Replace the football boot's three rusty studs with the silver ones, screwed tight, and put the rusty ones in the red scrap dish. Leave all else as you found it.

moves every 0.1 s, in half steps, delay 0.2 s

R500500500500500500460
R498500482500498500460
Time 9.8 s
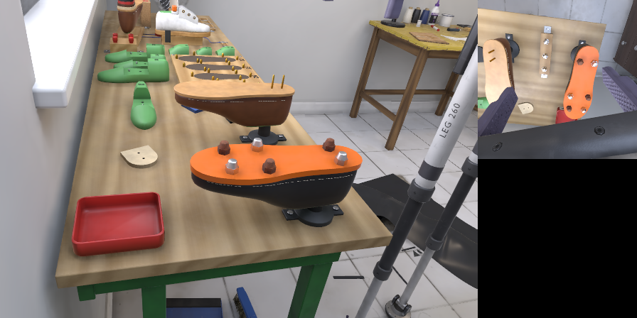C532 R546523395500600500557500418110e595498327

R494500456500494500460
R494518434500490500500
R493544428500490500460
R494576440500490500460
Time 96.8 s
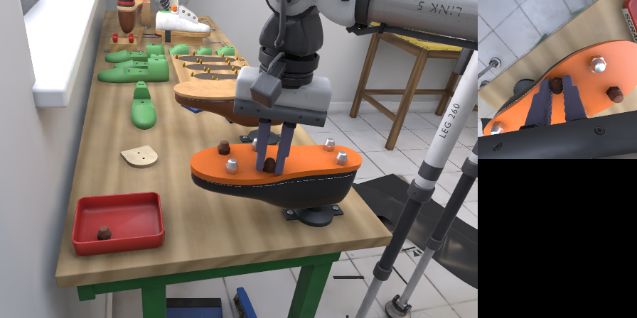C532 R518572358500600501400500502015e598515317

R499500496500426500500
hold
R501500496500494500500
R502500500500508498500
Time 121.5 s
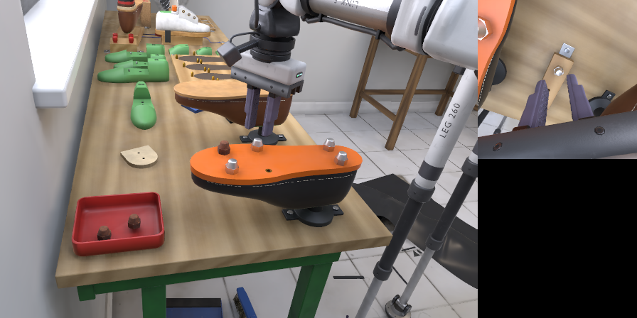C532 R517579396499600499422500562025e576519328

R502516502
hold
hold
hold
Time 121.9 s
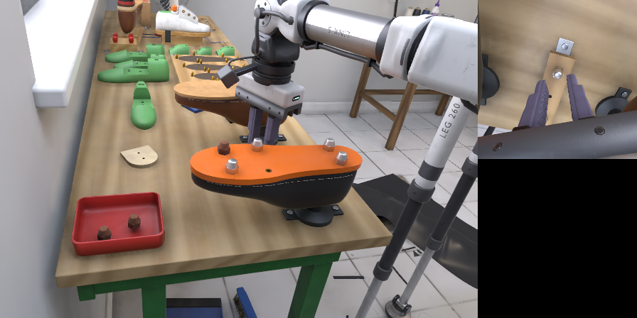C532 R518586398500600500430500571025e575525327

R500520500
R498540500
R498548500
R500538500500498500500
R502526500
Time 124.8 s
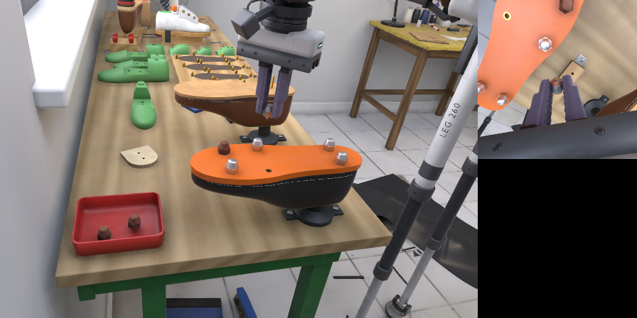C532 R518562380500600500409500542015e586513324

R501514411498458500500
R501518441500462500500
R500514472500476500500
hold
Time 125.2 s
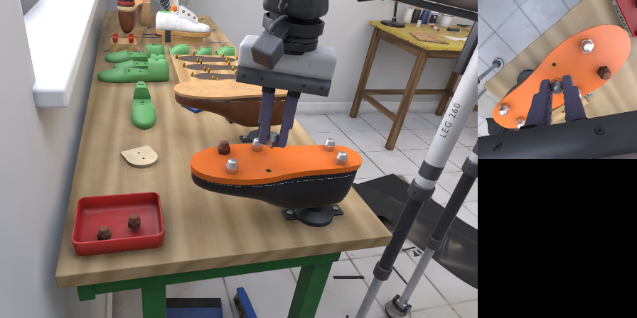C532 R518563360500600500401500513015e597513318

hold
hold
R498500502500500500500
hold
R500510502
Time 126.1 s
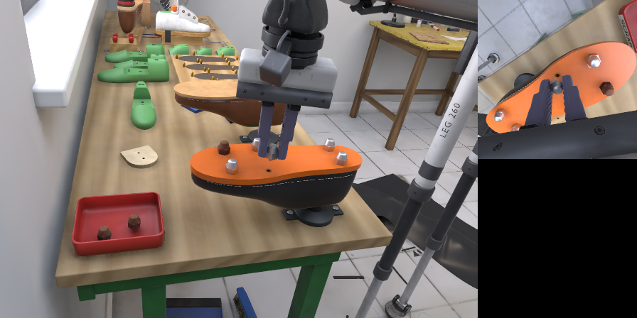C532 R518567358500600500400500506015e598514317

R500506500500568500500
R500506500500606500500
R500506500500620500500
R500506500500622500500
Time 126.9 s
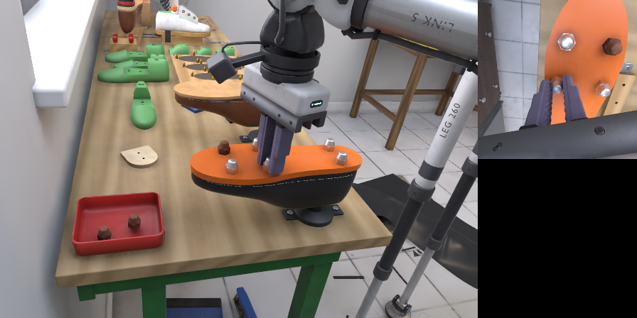C532 R518571358500600500452500588015e596523315

R500506500500622498500e496516499
R500506500500622498500e500492502
R500504500500622498500
R500504500500624500500
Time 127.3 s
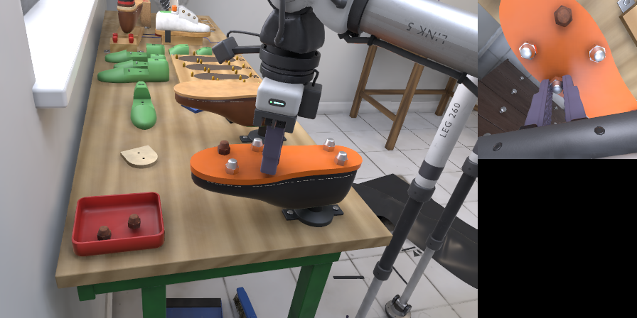C532 R518571358500600500533500594015e595528315

R500504500500624498500e498512498
R498504500500622498500e498492502
R498504502500622498500
R498504502500622500500
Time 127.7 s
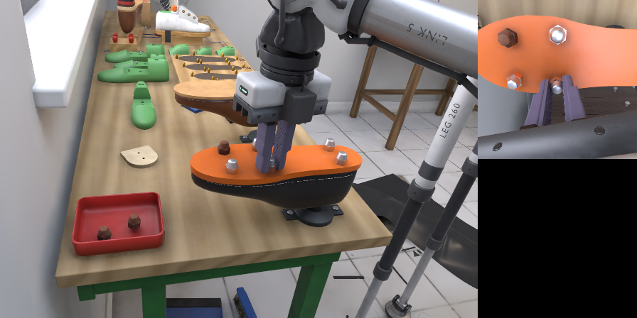C532 R518571358500600500592500539015e595528315

R500504502500624500500e498506500
R500504502500624498500e500490502
R500504502500624498500
R498504502500622498500
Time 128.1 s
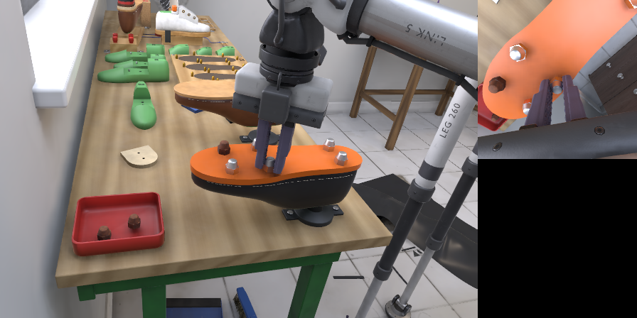C532 R518571358500600500591500458015e595529315

R498504502500622500500
R500504502500620500500
R500504502500616500500
R500504502500590498510
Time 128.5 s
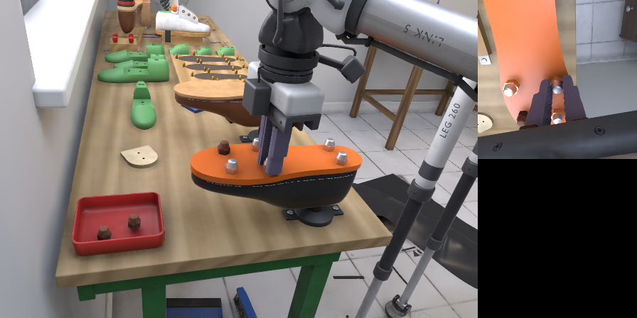C532 R518571358500600500530500405015e595530315

R500504502500548498500
hold
hold
hold
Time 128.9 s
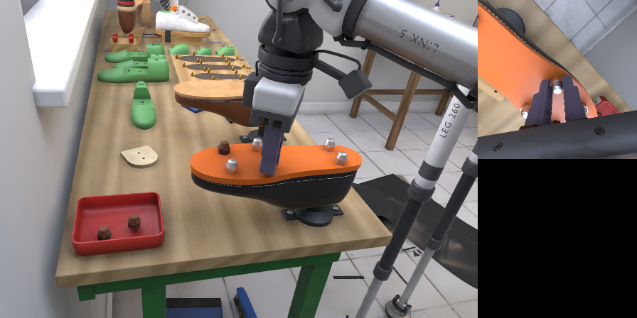C532 R518571358500600500471500404015e594532315

hold
R500498500500476500500
R500500500500432502500
R500500500500394502500e516450502
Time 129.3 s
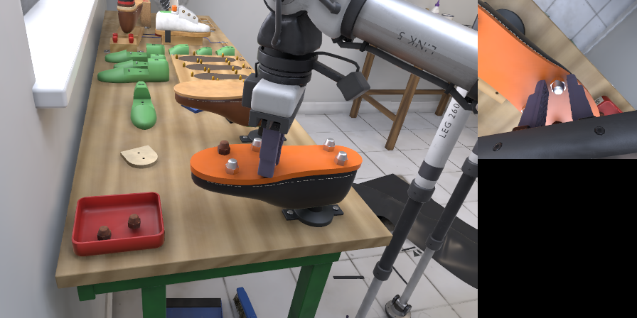C532 R518572358500600500470500405025e594533315

R500500498500380500500
R500498498500378500500e511448507
R500500500500380500500
R500500500500380500500
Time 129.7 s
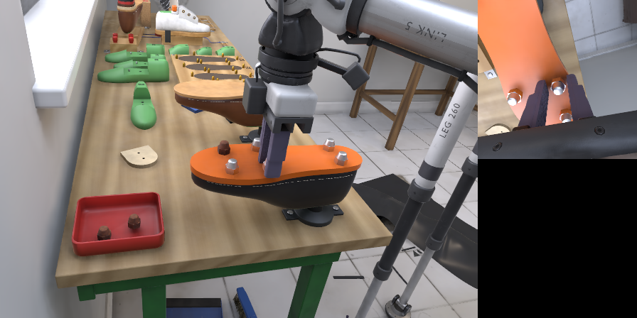C532 R518571358500600499530500405025e596525315

R500500500500378500500e502486504
R500500500500378502500
R500500500500378502500
R500498500500380502500
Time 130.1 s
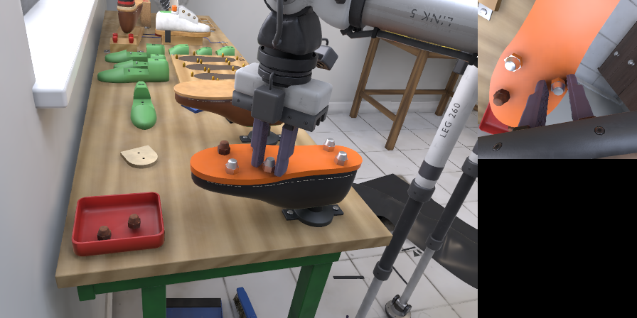C532 R518572358500600500591499458025e597520316

R502498500500380500500
R500500498500380500500e501482506
R500500500500378500500e500500500
R500500500500378502500e499512496
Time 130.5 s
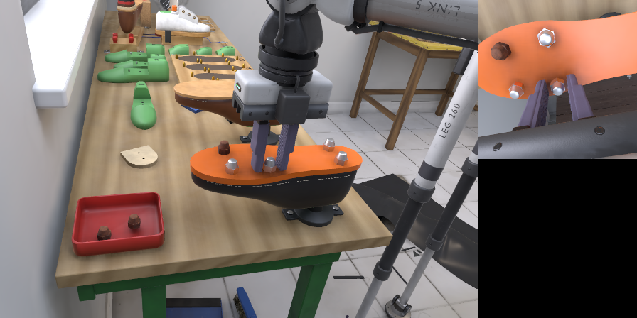C532 R518571358500600499592500538025e598514317

R500500500500378502500
R500500500500380500500e500504498
R500500500500380500500e500502498
R500500500500378500500
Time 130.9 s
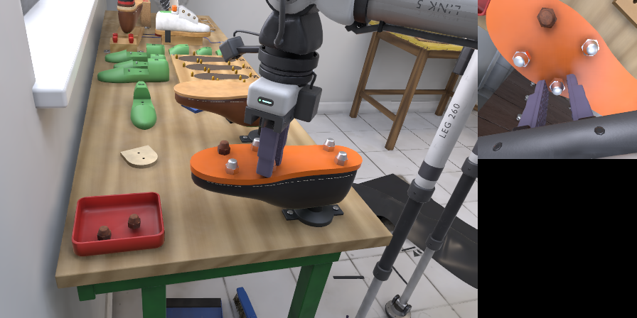C532 R518571358500600500533500594025e598514317

R500500498500378500500e502504498
R500498500500378502500
R500502500500380502500e502504498
R500500500500380500500e500500500
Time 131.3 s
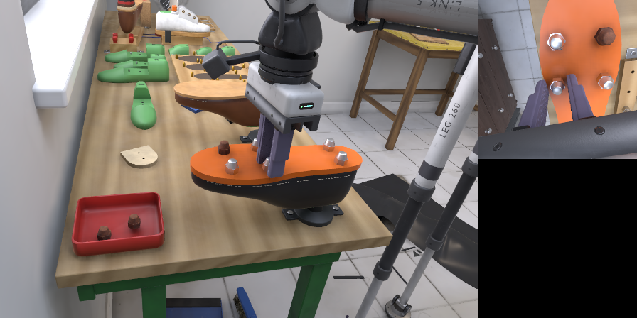C532 R518571358500600500452501588025e598514318

R500500502500380500500
R500500500500392500500e500496502
R500498500500418500500e498512496
R500500500500446500482
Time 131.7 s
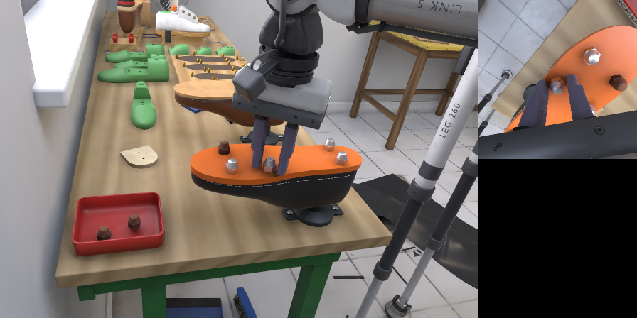C532 R518571358500600500403500524025e598514318

R500500500500468500500
R502500500500484500500
R500500500500494500500
hold
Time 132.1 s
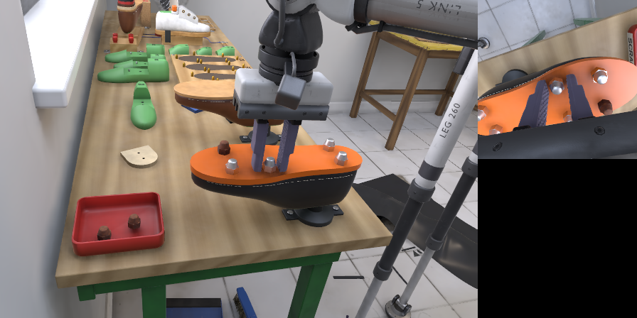C532 R518571358500600500402500481018e598515317

R500500500
hold
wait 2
R500500500500546500500
R500500500500592500500e495534491
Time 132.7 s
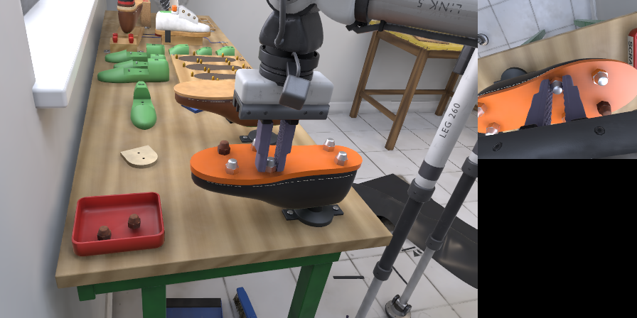C532 R518571358500600500402500478015e598514317

R500500500500620500500
R500500500500620500500
R500500500500620498500
R500500500500622498500
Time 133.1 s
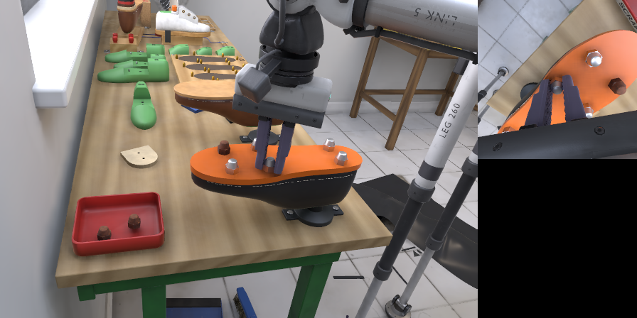C532 R518571358500600500407500538015e597519316

R500500500500622500500
R500500500500622500500
R500500500500620500500
R500500502500622500500
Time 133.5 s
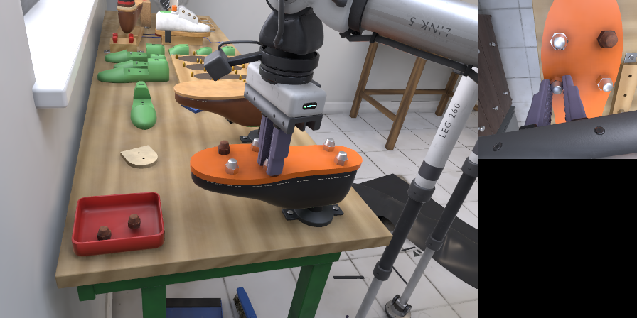C532 R518571358500600500466500594015e596524315

R500500502500622500500e498502500
R500500502500622500500
R500500502500620500500
R500500502500622500500
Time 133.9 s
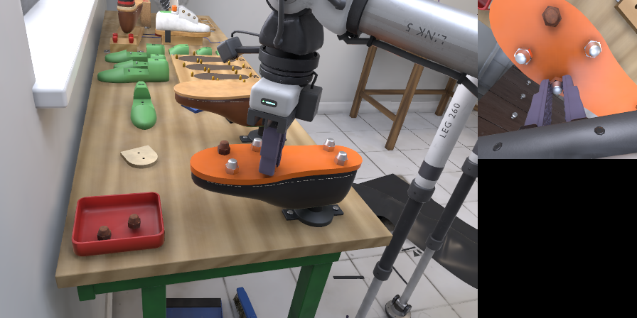C532 R518571358500600500547500589015e596528315

R500500502500622500500e502488502
R500500502500622500500
R500500502500620500500
R500500502500622498500
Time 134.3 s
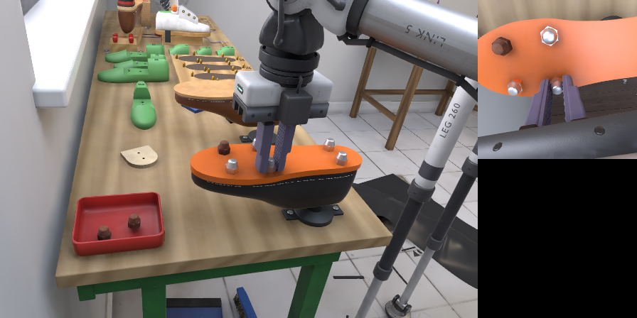C532 R518571358500600500597500525015e595529314

R500500502500622498500e500488502
R500500502500622500500
R500500502500620500500
R500500502500622498500e492514501
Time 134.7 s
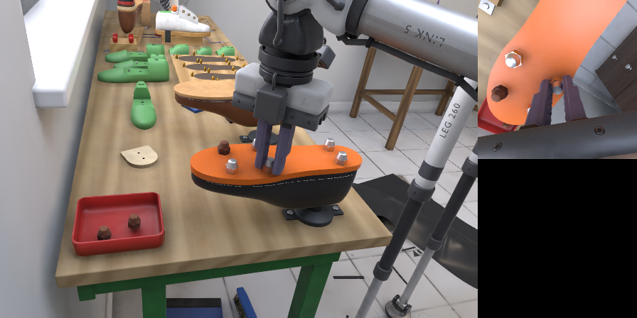C532 R518571358500600500584500445015e595529315

R500500502500622500500e502488502
R500500502500618500500
R500500502500600500500
R500500502500578500510
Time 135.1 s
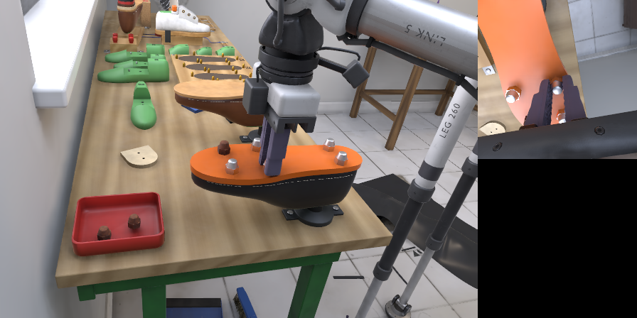C532 R518571358500600500516500401015e595528315

R500500502500544500500
R500500502500518500500
hold
hold
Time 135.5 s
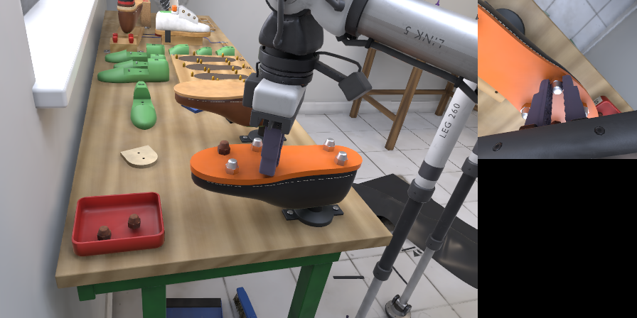C532 R518571358500600500470500405015e595529314

hold
hold
hold
R500500498500492500500
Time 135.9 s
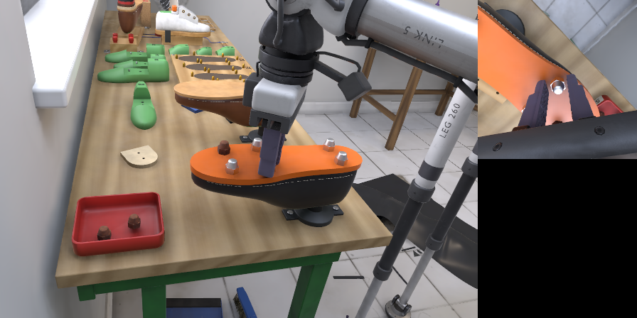C532 R518571358500600500469500405025e595529315

R500500498500452500500
R500500498500410500500e504474503
R500500500500384500500
R500500500500380500500
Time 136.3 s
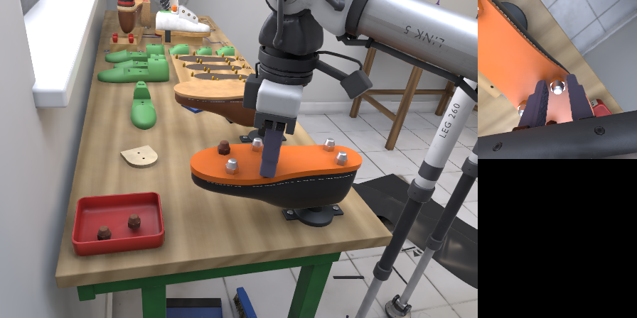C532 R518571358500600500489500401025e595529315

R500500500500378500500
R500500500500378500500
R500500500500380500500
R500500500500380500500
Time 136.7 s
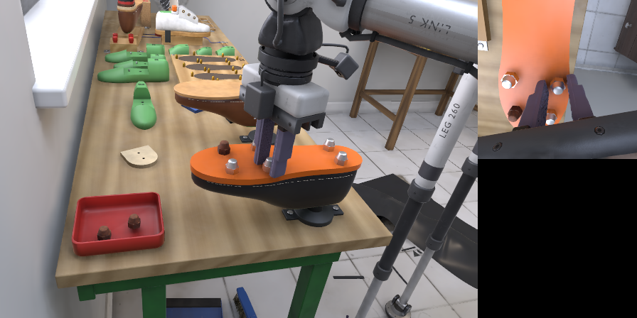C532 R518571358500600500566500425025e596523315

R500500500500378500500
R500500498500378502500
R500500500500380502500
R502500500500380500500e502492502
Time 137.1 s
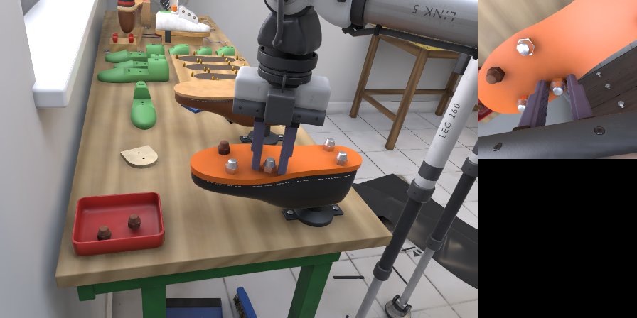C532 R518572358501600500600499498025e597517317

R500498500500378500500
R500500500500378500500e499510496
R500498500500378502500e500506498
R500502500500380502500
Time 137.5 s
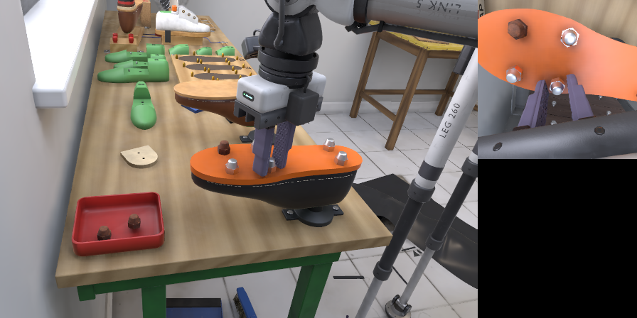C532 R518571358500600500569500573025e598514318

R500500498500380500500e500500500
R500500500500380500500e498502500
R500500500500378500500e500500500
R500500500500378500500e500500500
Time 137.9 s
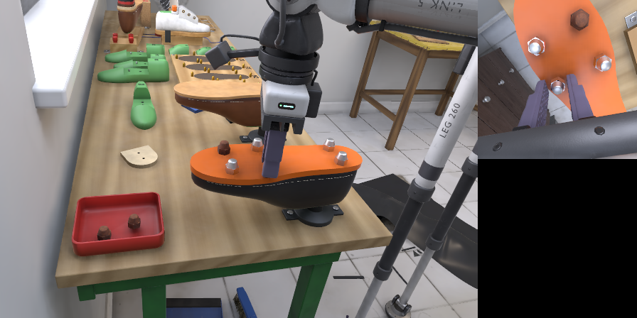C532 R518571358500600500493500600025e598514317

R500498502500378500500
R500500500500380500500e500500500
R500500500500380500500e500504498
R500502500500384500500
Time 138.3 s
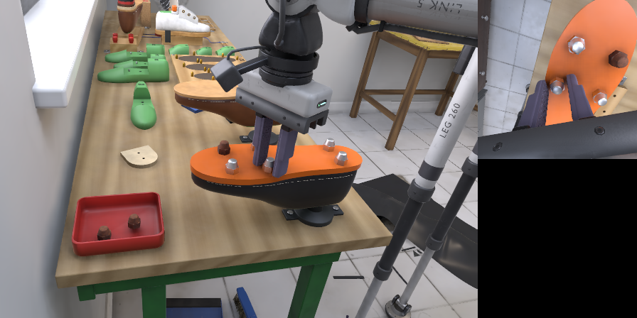C532 R518571358500600500421500561025e598514318

R500500500500404500500e500494502
R500498500498432500482e498514496
R500500500500458500500
R498502500500476500500
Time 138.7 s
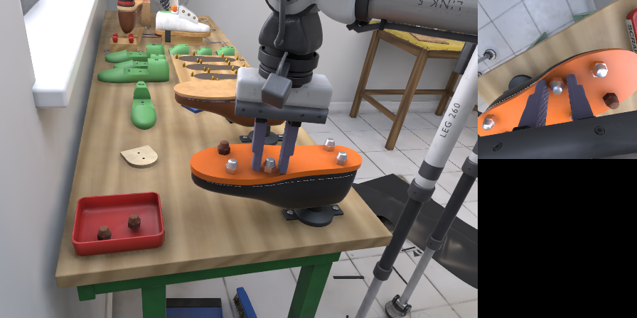C532 R518571358500600500400500494025e598513318

R500500500
R500500500500496500500
R500500500
hold
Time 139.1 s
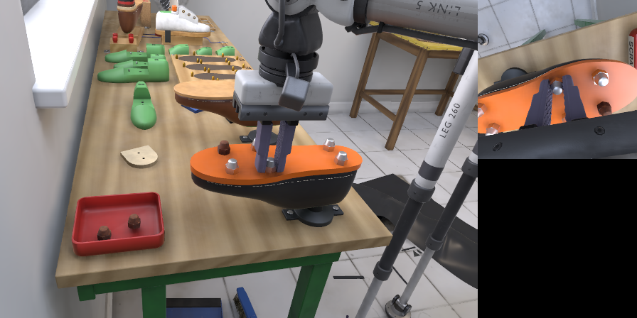C532 R518572358500600500402500478015e598515317

hold
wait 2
R500500500500548500500
R500500500500594500500
R500500500500620500500e493538491
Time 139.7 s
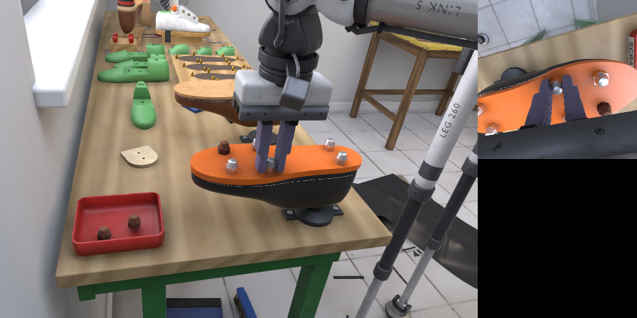C532 R518572358500600500402500479015e598515317

R500500500500620500500
R500500500500620500500
R500500502500620500500
R500500502500622500500
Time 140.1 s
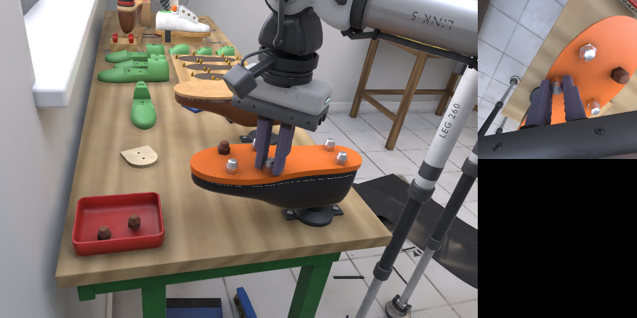C532 R518572358500600500417500556015e597521316

R500500502500622500500
R500500502500622500500
R500500502500622500500
R500500500500622498500e498502500
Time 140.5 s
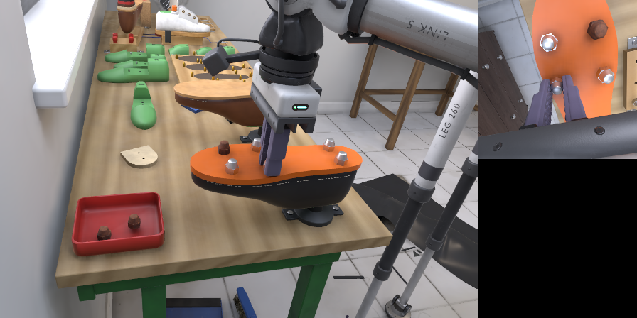C532 R518572358500600500486500599015e596526315

R500500500500622498500
R500500502500620500500
R500500502500620500500
R500500502500622500500e502486502
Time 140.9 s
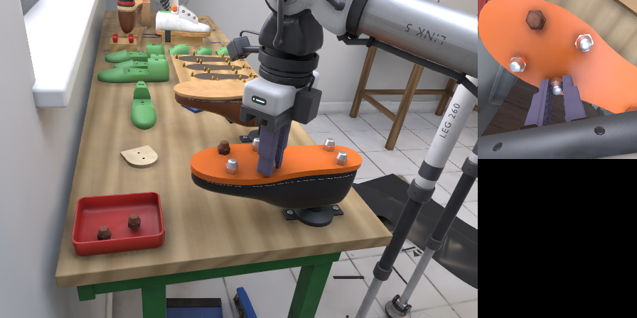C532 R518572358500600500564500577015e596528315

R500500500500622500500
R500500500500622498500
R500500502500622498500
R500500502500622500500e500490502
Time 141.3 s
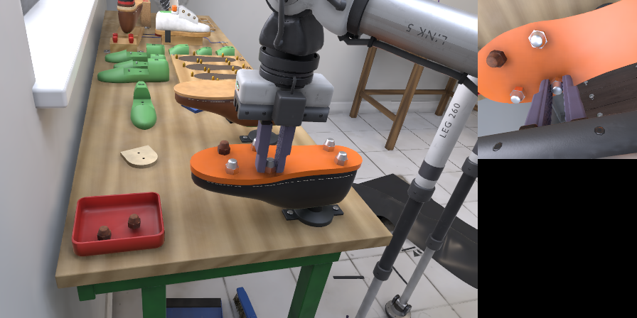C532 R518572358500600500600500505015e596527315

R500500502500620500500
R500500500500620500500e502496500
R500500502500622500500
R500500502500622500500e500490502
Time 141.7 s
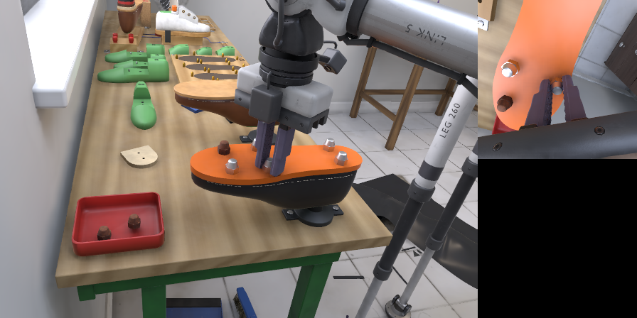C532 R518572358500600500571500429015e596528315

R500500502500618500500
R500500500500600500500
R500500500500578500510
R500500502500544500500
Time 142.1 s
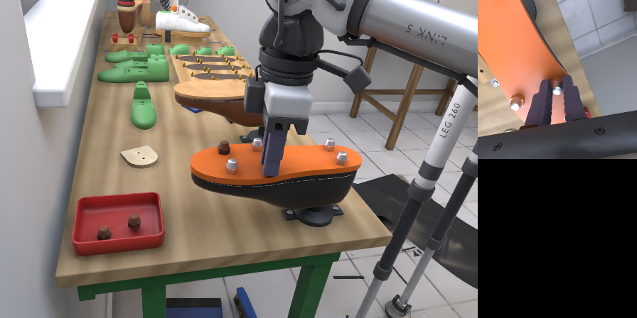C532 R518572358500600500497500400015e596528315

hold
hold
R500500498500492500500
R500500498500454500500
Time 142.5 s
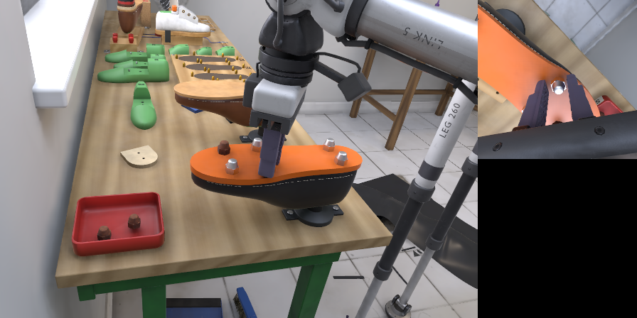C532 R518572358500600500470500405025e595530314

R500500498500410500500e504474503
R500500500500384500500
R500500500500380500500
R500500500500380500500
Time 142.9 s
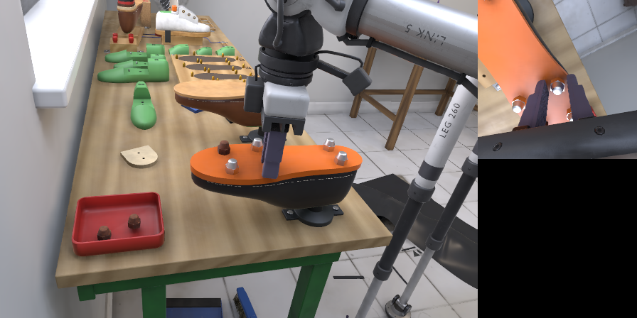C532 R518572358500600500509500400025e596528315

R500500500500378500500
R500498500500378500500
R500500500500378500500
R500500500500380500500
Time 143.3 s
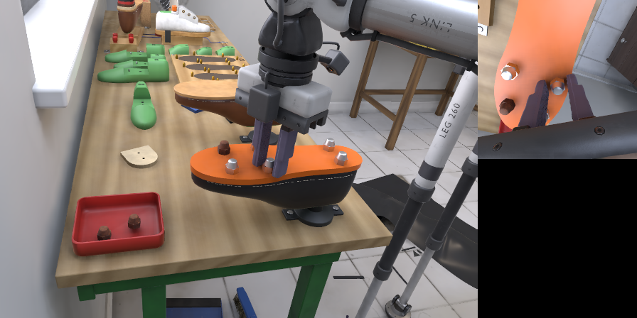C532 R518572358500600500580500440025e597522316

R500500498500380502500
R500498498500380502500
R500500500500378500500e502494502
R500500502500378500500
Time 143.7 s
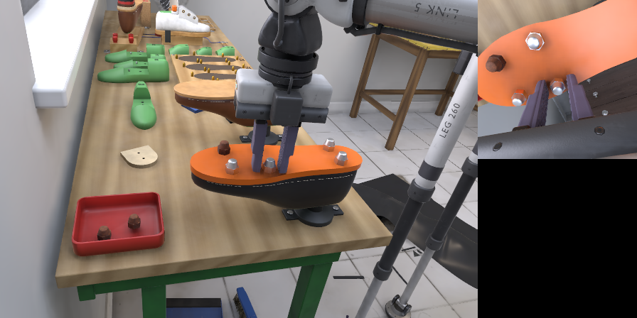C532 R518572358500600500598500518025e598516317

R500502500500378500500e499510496
R500498500500380500500e502502498
R500500500500380502500
R500500500500378500500e500502500
